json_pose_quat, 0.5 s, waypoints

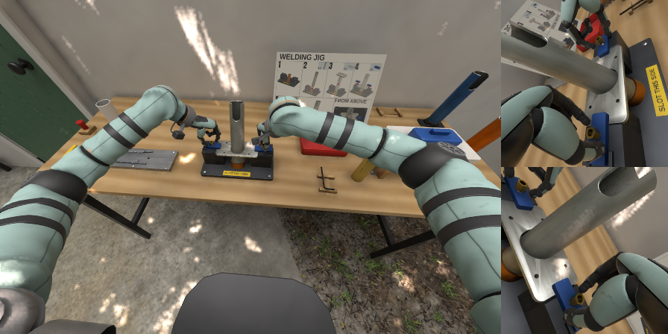R 568 1 926, -1 -2 -100, 92 39 -1, 15, tips 13 20 105, 12 59 105, 6 36 62. L 570 184 927, 0 1 -100, -60 80 1, 15, tips 13 -20 105, 13 -59 105, 6 -36 61. Base. Head 5 45. Camera 144 8 1352, 61 6 -79, 8 -100 -1
{"right": {"position": [0.568, 0.001, 0.926], "rotation": [0.001, 0.553, 0.833, -0.009], "gripper": 0.015, "thumb": [0.013, 0.020, 0.105], "index": [0.012, 0.059, 0.105], "middle": [0.006, 0.036, 0.062]}, "left": {"position": [0.570, 0.184, 0.927], "rotation": [0.001, -0.315, 0.949, 0.007], "gripper": 0.015, "thumb": [0.013, -0.020, 0.105], "index": [0.013, -0.059, 0.105], "middle": [0.006, -0.036, 0.061]}, "base": [0.000, 0.000, 0.000], "head": [0.080, 0.780]}

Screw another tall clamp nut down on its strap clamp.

{"right": {"position": [0.570, -0.001, 0.925], "rotation": [0.001, 0.032, 0.999, -0.004], "gripper": 0.006, "thumb": [0.013, 0.028, 0.104], "index": [0.013, 0.053, 0.105]}, "left": {"position": [0.571, 0.184, 0.926], "rotation": [0.002, -0.766, 0.643, -0.001], "gripper": 0.008, "thumb": [0.013, -0.026, 0.104], "index": [0.013, -0.055, 0.105], "middle": [0.006, -0.037, 0.063]}, "head": [0.078, 0.783]}
